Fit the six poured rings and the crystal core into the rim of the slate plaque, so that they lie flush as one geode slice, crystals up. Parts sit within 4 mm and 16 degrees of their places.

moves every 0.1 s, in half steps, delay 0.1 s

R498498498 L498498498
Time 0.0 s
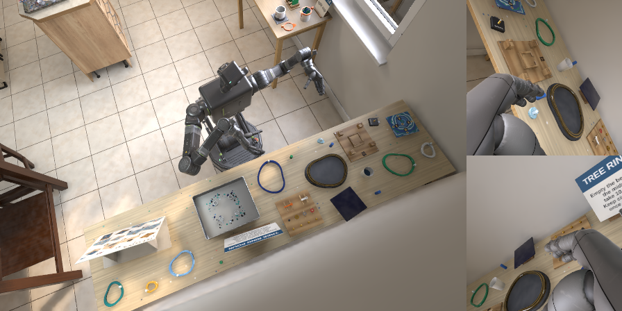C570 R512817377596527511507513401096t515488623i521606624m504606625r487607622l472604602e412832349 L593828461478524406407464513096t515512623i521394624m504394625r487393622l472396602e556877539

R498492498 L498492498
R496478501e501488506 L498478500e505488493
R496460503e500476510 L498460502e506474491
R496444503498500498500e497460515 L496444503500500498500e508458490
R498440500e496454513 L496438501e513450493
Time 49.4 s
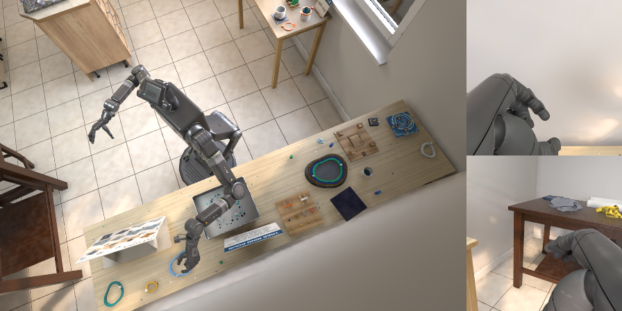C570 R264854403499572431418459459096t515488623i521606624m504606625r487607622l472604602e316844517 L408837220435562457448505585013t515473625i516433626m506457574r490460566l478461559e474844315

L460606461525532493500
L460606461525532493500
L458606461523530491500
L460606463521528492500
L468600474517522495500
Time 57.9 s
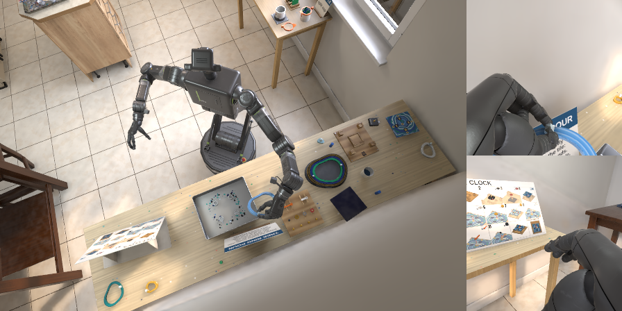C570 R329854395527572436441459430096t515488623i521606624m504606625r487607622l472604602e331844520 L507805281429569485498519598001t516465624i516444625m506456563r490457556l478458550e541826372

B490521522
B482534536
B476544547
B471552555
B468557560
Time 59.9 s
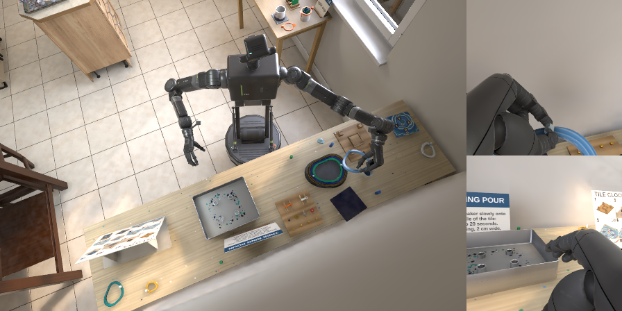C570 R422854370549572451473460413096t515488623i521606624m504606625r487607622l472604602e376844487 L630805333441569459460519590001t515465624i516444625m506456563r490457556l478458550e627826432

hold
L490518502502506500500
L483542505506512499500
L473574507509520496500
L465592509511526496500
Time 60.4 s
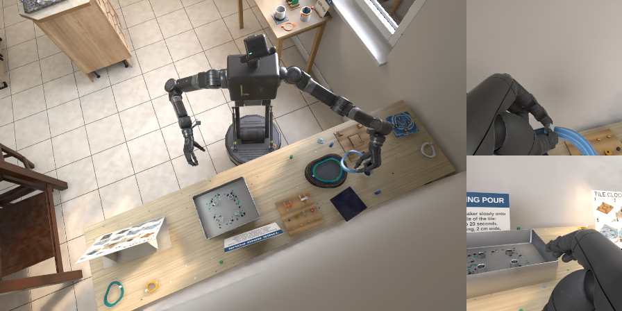C570 R422854370549572451473460413096t515488623i521606624m504606625r487607622l472604602e376844487 L628810334439570464465517592000t515465624i516444625m506456563r490457556l478458550e627827432

L459604510511530496500
L458608512513530495500
L460606512513530495500
L458608512513530495500
L458608512513530495500
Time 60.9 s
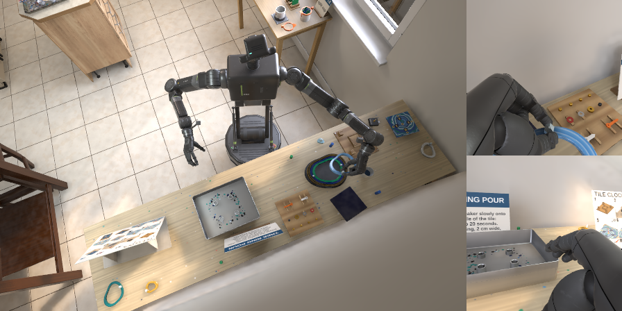C570 R422854370549572451473460413096t515488623i521606624m504606625r487607622l472604602e376844487 L619835337436575486488509599001t515465624i516444625m506456563r490457556l478458550e625836434

L458608512513530495500
L459608510513528495500
L463608509511526496500
L471598508509520496500
L479588506505514497500
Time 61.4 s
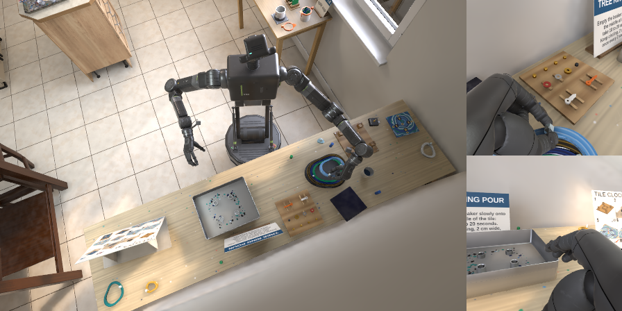C570 R422854370549572451473460413096t515488623i521606624m504606625r487607622l472604602e376844487 L609862341438578508511499599001t515465624i516444625m506456563r490457556l478458550e620843432

L491564504504508497500
L496542503
L500518500500500500500
hold
hold
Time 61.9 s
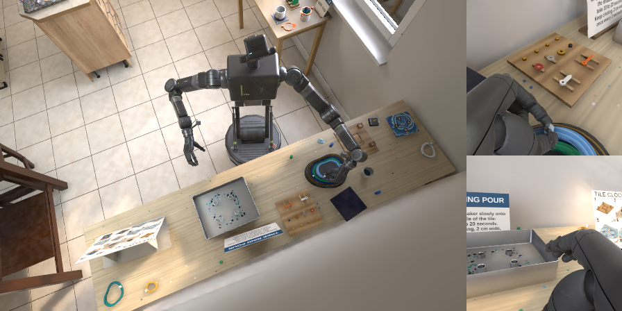C570 R422854370549572451473460413096t515488623i521606624m504606625r487607622l472604602e376844487 L607874341439578513516497599001t515465624i516444625m506456563r490457556l478458550e617847430

hold
L502508502501500496500
L502520502
L502526502501498496500
L500526500
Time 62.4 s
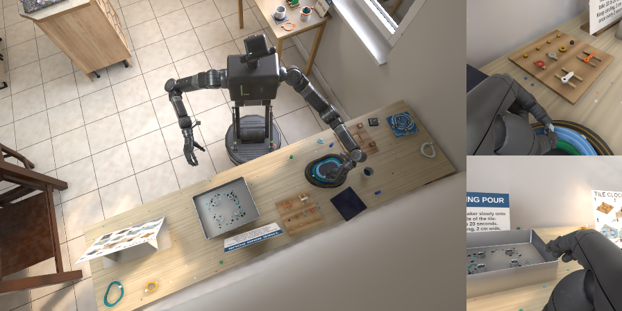C570 R422854370549572451473460413096t515488623i521606624m504606625r487607622l472604602e376844487 L608876342440579513516496599001t515465624i516444625m506456563r490457556l478458550e617847431

L500522502
L502522502
L505520505
L505522507502500500500
L505522507504500501500
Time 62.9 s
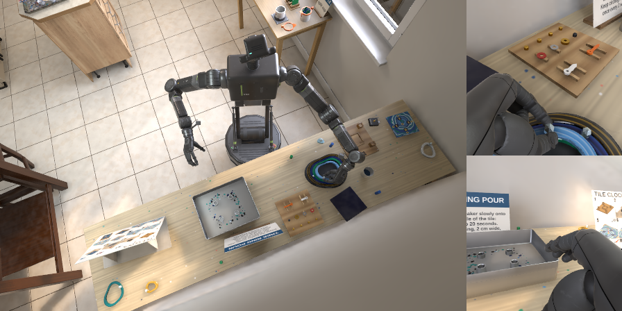C570 R422854370549572451473460413096t515488623i521606624m504606625r487607622l472604602e376844487 L608882342440579513515496599000t515465624i516444625m506456563r490457556l478458550e616849431

L505522505505500503500
L504520501509498504500
L502522500511498504500
hold
L498506500
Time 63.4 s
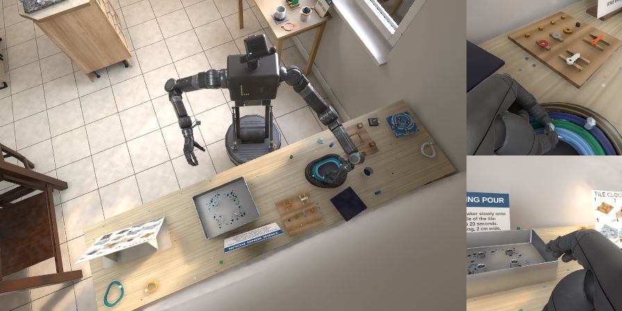C570 R422854370549572451473460413096t515488623i521606624m504606625r487607622l472604602e376844487 L609888343438577517514490598000t516465624i516443626m506456563r490457556l478458550e614849430

hold
hold
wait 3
L502500502
hold
hold
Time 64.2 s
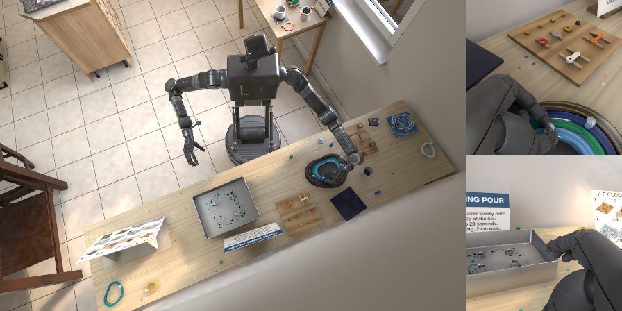C570 R422854370549572451473460413096t515488623i521606624m504606625r487607622l472604602e376844487 L609888343438577517515490598000t516465624i516443626m506456563r490457556l478458550e614849429

L500500500
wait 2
Rm500499500
Ri498500500m500485500r500492501l500499501
Ri496500500m500453485r500462496l502480507
Ri495500500m501444465r502437471l505448499
Ri496500500m502456453r502445450l507437472
Rm502481463r502471450l505456452
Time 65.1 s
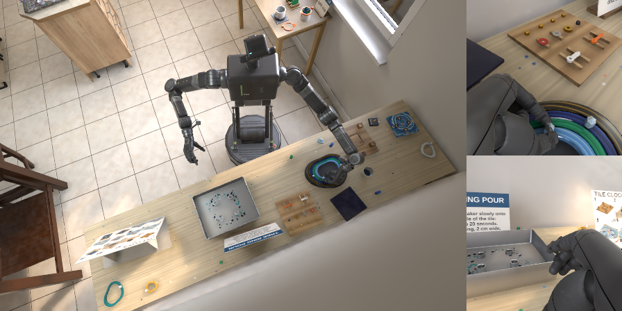C570 R422854370549572451473460413081t515488623i518606624m504563612r487569617l473582609e376844487 L609888343438577517514490598000t516465624i516443626m506456563r490457556l478458550e614849429

Rr501494474l502485459
Rl500500480
Rm500499498r501500498
R500486500t500505501i500490501r500501496l501500498 Lt501492498i501507498
R500466500498500500500t500511502i500484502 Lt500499500i500501500
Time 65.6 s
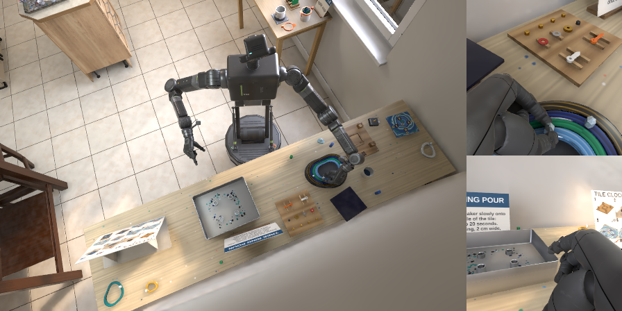C570 R422854370549572451473460413072t515488623i515605624m506544575r490540570l478539561e376844487 L609888343438577517514490598000t516465624i516443626m506456563r490457556l478458550e614849429

R500434500496500501500t500511501i500484501r500500498 Lt500501500i500499500
R500406500496500501500t500513500i500487500 Lt500501500i500498500
R502386500494500501500t500510500i500489500 Lt500502500i499497500
R502380500494500499500t500511500i500488500 L500498500t500502500i499497500
R498378500494500499500t500512500i500488500 L502488500t500508500i499490500m500500503r500500503l500502503
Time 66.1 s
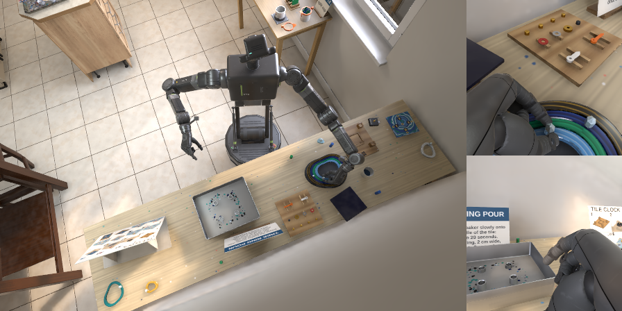C570 R422838370549571449473457414045t515504624i515584625m506543574r490540566l479539560e373839484 L609888343438577517514490598004t515467625i516442625m506455563r490457556l478458550e614849429

R492378500494498501500t500511500i500488500 L508468498t500506500i499488500m500501504r500501504l500501503
R469392500495496507500t500510500i500493500 L509438502498498500500i499492500m500501508r500502507l501502506
R437416502494492513500t500509500i500495500 L505410513494496499500i500498500l500501503
R409444504496490519500t500510500i500496500 L492402534487492498500i500502500r500500504l501502503e544502569
R395466504496488521500t500503499i500494499 L476412556479490498500m500500502r500500502l501501503e551514602
